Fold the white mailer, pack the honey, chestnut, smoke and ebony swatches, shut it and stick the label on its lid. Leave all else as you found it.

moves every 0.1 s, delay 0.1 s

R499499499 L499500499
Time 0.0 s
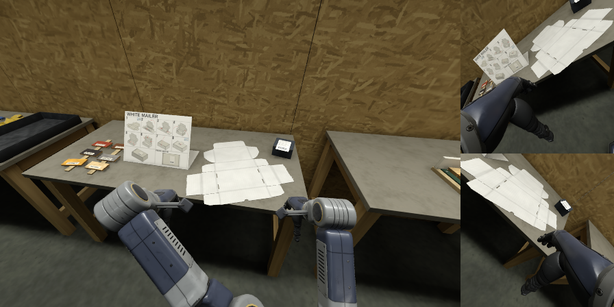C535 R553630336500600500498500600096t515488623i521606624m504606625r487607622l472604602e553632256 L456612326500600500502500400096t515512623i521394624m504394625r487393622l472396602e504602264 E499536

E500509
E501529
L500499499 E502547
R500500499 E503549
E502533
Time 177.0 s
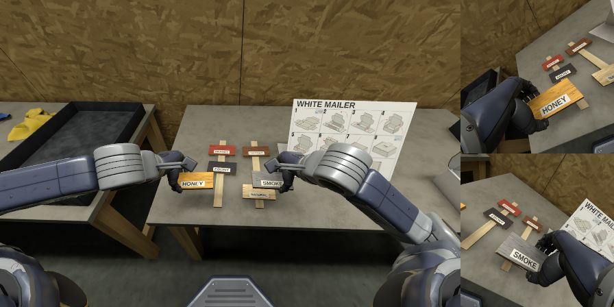C548 R537603322490599500499500600052t515514624i521580625m504581625r488581621l473577609e607594278 L464603321510599500501500400052t515488624i521422625m503422626r487422621l472425609e382554276 E500548

hold
B500499500
Lt499478497 B499495500
B498490500
B497485499
B497480499
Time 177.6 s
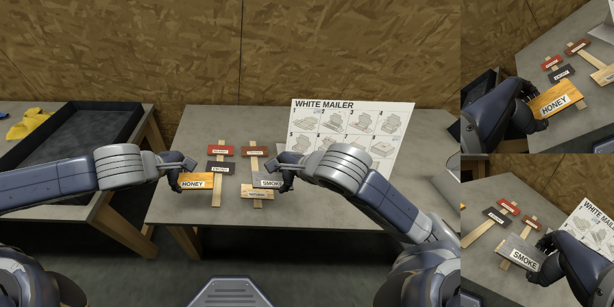C548 R538603322490599500499500600052t515514624i521580625m504581625r488581621l473577609e607594278 L465603321510599500501500400052t515488624i521422625m503422626r487422621l472425609e382554276 E500548

B496476499
B495471499
B494466499
B494462499
B493458499
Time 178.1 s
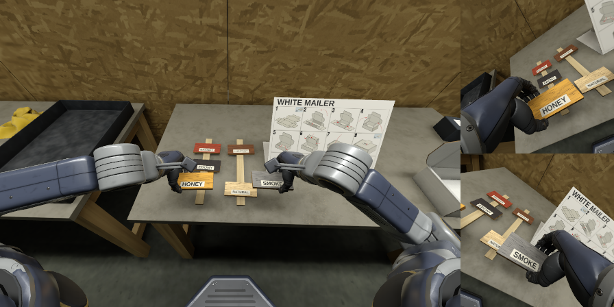C548 R538603322490599500499500600052t515514624i521580625m504581625r488581621l473577609e605594279 L465603321510599500501500400052t514488624i521422625m503422626r487422621l472425609e381554276 E500548

B492454498
B491450498
B491447498
B490444499
B490441498
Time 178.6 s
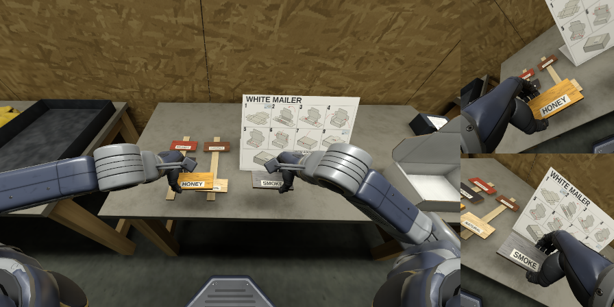C548 R537603322490599500499500600052t515514624i521580625m504581625r488581621l473577609e604594279 L464603321510599500501500400052t514488624i521422625m503422626r487422621l472425609e379554276 E500548

B489438498
B489436498
B489434498
B488432497
B488430497
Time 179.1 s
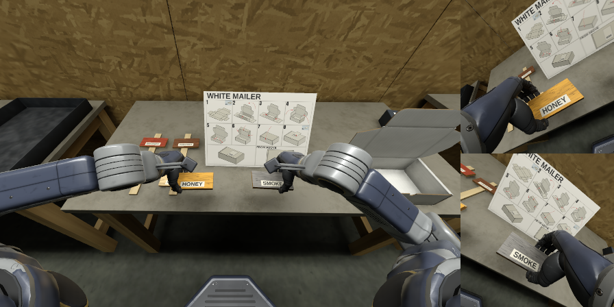C548 R537603322490599500499500600052t515514624i521580625m504581625r488581621l473577609e603594279 L464603321510599500501500400052t514488624i521422625m503422626r487422621l472425609e379554276 E500548

B488429498
B488429498
B487429498
B488429498
B488429498
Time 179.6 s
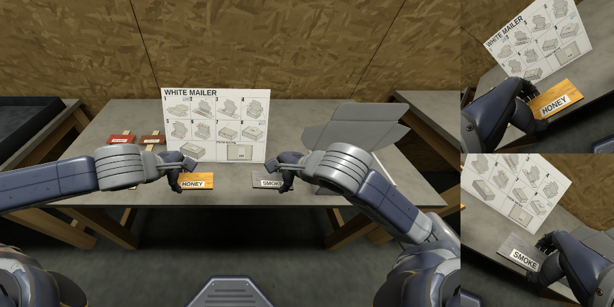C548 R537603322490599500499500600052t515514624i521580625m504581625r488581621l473577609e603594279 L464603321510599500501500400052t514488624i521422625m503422626r487422621l472425609e378554276 E500548

L500499499 B488430497
B488431497
B488432498
B488434498
Lt501478497m501507498r500503500 B489437498
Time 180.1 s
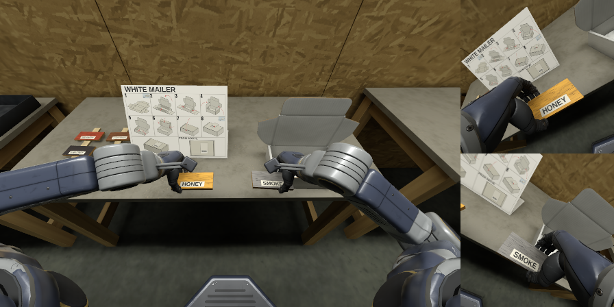C548 R537603322490599500499500600052t515514624i521580625m504581625r488581621l473577609e603594279 L464603321510599500501500400052t514488624i521422625m503422626r487422621l472425609e378554276 E500548

B490439498
Rt501521497r500498500 B490441498
B490444498
B491448498
R499499498 B492452498
